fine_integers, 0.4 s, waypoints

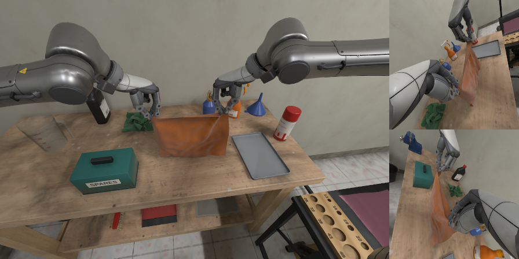R 541 -164 440, 0 0 -100, 62 79 0, 0, tips 18 45 133, 25 58 135, 7 58 135, -11 47 60. L 540 72 439, 0 0 -100, -62 78 -1, 0, tips 18 -49 132, 27 -61 136, 6 -55 132, -11 -47 60. Base. Head -8 42. Camera 138 -12 734, 73 -10 -67, -14 -99 0
54104,-16421,43991,10233,29682,-14,0,1773,4506,13308,2541,5773,13460,668,5803,13473,-1060,4681,6034,54018,7159,43933,-10314,29640,-73,0,1847,-4919,13234,2692,-6060,13581,588,-5494,13229,-1068,-4713,5994,0,0,0,-1383,7336

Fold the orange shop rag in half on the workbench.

52377,-16429,47128,10228,29710,-47,0,1875,5696,12872,2341,4973,13260,634,5152,13134,-1059,4688,6034,52318,7174,47180,-10314,29654,-47,44,1847,-6010,12822,2409,-4999,13186,583,-5340,13151,-1067,-4720,5993,18,1,-2,-1377,7334
